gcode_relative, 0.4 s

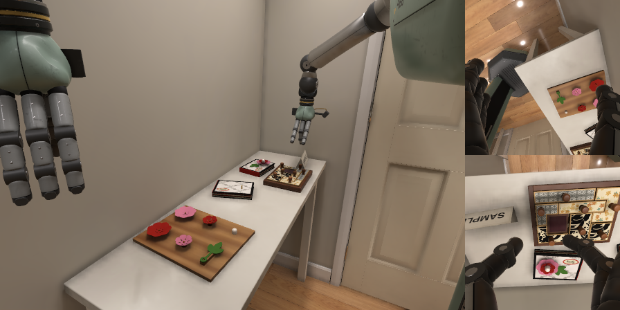R 286 -708 172, 1 1 -100, 15 99 2, 47, tips 0 -33 145, 23 100 132, 0 32 147, -23 100 132. L 539 210 352, 0 -1 -100, 77 -64 0, 126, tips 0 76 145, 23 -74 147, 0 -74 147, -23 -74 147. Base. Camera 230 418 462, 31 -90 -32, -95 -32 0

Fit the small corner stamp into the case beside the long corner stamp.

T1 G91 G1 X0.1 Y-0.2 Z2.6 A0.0 B0.0 C0.0 S47.5
T1 M100 (index) 0.0 2.2 -1.4
T1 M100 (ring) 0.0 -0.8 1.7
T2 G91 G1 X0.3 Y-0.1 Z-0.1
